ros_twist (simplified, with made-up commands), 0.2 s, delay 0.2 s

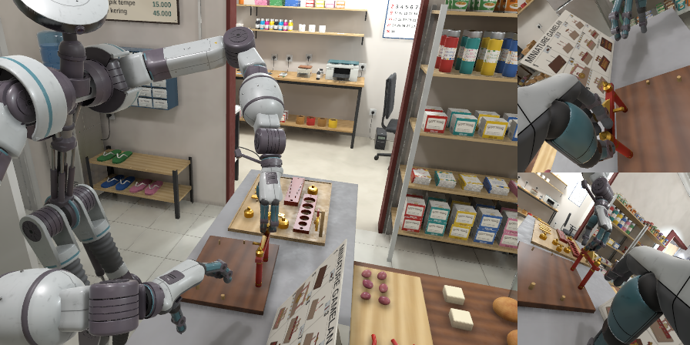R 619 -356 995, 22 43 -87, 37 79 49, 119, tips 21 -14 152, 30 130 154, 6 130 154. L 681 -17 1013, 0 0 -100, -43 90 0, 19, tips 22 -39 153, 34 -78 155, 8 -78 154. Base. Camera 909 -969 1620, -24 88 -41, 96 28 4

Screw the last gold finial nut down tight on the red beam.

right_twist: {linear: {x: 0.000, y: 0.000, z: 0.000}, angular: {x: 0.00, y: 0.00, z: 0.00}}
right_gripper: {position: 0.119}
right_thumb: {thumb_x: 0.000, thumb_y: 0.000, thumb_z: 0.000}
right_index: {index_x: 0.000, index_y: 0.000, index_z: 0.000}
right_middle: {middle_x: 0.000, middle_y: 0.000, middle_z: 0.000}
left_twist: {linear: {x: 0.000, y: 0.001, z: -0.002}, angular: {x: 0.00, y: 0.00, z: 0.00}}
left_gripper: {position: 0.013}
left_thumb: {thumb_x: -0.005, thumb_y: -0.018, thumb_z: 0.001}
left_index: {index_x: 0.000, index_y: 0.022, index_z: 0.000}
left_middle: {middle_x: 0.005, middle_y: 0.020, middle_z: 0.000}
cmd_vel: {linear: {x: 0.000, y: 0.000}, angular: {z: 0.00}}
